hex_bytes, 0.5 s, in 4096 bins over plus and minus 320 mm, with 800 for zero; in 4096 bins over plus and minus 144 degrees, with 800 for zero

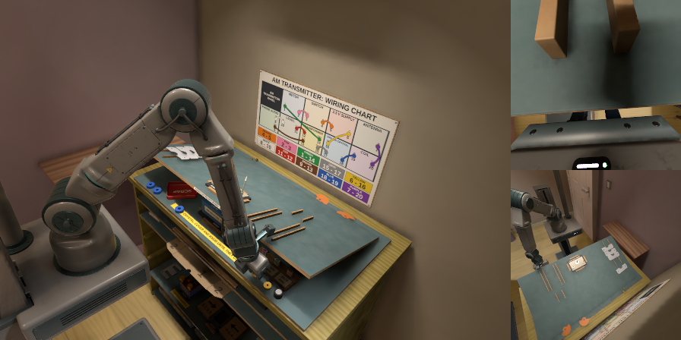R 56 831 683, 24 94 24, 70 0 -71, 25. Base. Camera 1700, 4 56 83, 100 -7 0

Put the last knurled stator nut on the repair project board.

803802863800800800CE0800800800
